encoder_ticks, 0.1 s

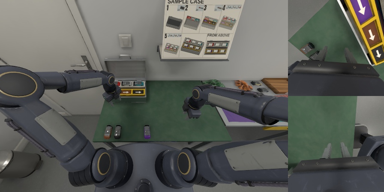R joints 8 2 6 126 -26 54 -77, 319 -262 157, 0 0 -100, -100 0 0, 30. L joints 7 25 17 106 -33 57 -102, 438 202 136, 0 0 -100, 77 -64 0, 57. Torso joints 499. Base. Head 0 52. Camera 47 0 706, 61 0 -79, 0 -100 0
2144,2076,2116,3482,1757,2658,1175,30,2133,2338,2236,3255,1675,2693,889,57,499,0,0,2048,2049,2641

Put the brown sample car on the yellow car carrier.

2144,2076,2116,3482,1756,2657,1176,30,2174,2299,2252,3322,1669,2667,782,57,499,0,0,2048,2049,2641
